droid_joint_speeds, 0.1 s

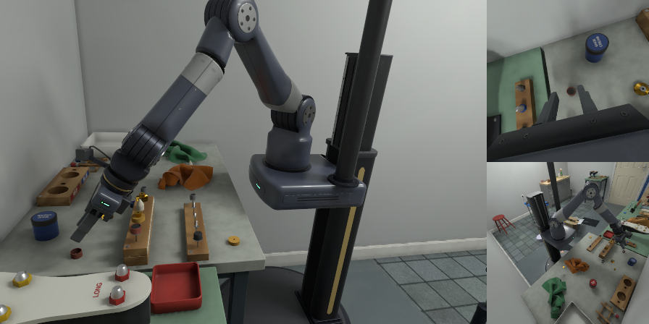R joints -33 56 79 -55 23 -101, 615 273 869, 59 1 -81, 2 -100 1, 39. Torso joints 525. Base. Camera 430 864 1242, -23 -91 -35, -97 22 8

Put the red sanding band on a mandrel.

[0.00, 0.02, -0.01, -0.03, -0.01, 0.04, 0.65, 0.000, 0.000, 0.000, 0.00]
